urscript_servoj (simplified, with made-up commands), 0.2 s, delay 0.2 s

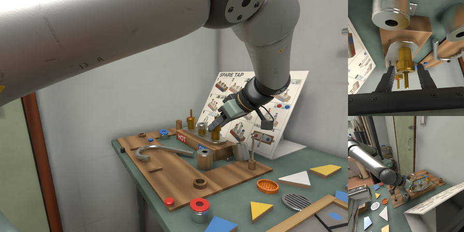R joints 51 67 53 71 1 61 -98, 668 -103 102, 18 73 -67, -97 23 0, 45. Torso joints 461. Base. Camera 76 -345 285, 80 56 -23, 56 -82 -4
servoj([0.8917, 1.1764, 0.9198, 1.2436, 0.0108, 1.0686, -1.7082])
rq_move(151)
set_torso([0.461])
set_base([0.000, 0.000, 0.0000])

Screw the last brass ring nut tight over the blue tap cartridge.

servoj([0.8058, 1.0711, 0.8226, 1.2713, -0.0748, 1.0295, -1.6036])
